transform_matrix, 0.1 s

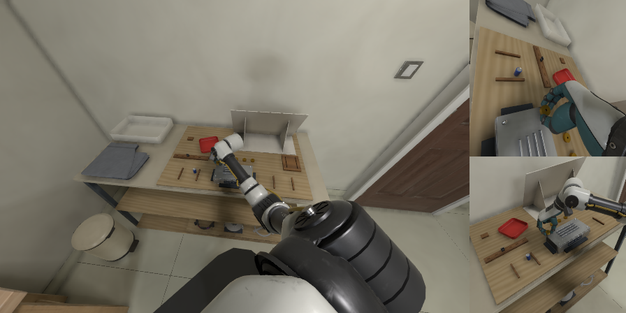R 558 -349 81, 0 -1 -100, 100 7 0, 15, tips 15 32 123, 25 62 125, 6 62 124, -10 41 57, -22 41 51. Base. Head -39 45. Camera 57 -56 719, 54 -44 -72, -63 -78 0
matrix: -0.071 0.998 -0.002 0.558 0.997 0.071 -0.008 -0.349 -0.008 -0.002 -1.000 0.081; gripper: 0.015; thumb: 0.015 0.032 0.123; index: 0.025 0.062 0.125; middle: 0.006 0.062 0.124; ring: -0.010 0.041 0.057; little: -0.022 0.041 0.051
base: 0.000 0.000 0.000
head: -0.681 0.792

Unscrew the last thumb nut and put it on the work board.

matrix: -0.508 0.861 -0.003 0.558 0.861 0.508 0.004 -0.349 0.005 0.000 -1.000 0.081; gripper: 0.000; thumb: 0.018 0.050 0.117; index: 0.022 0.049 0.121; middle: 0.006 0.054 0.121; ring: -0.011 0.042 0.056; little: -0.022 0.042 0.051
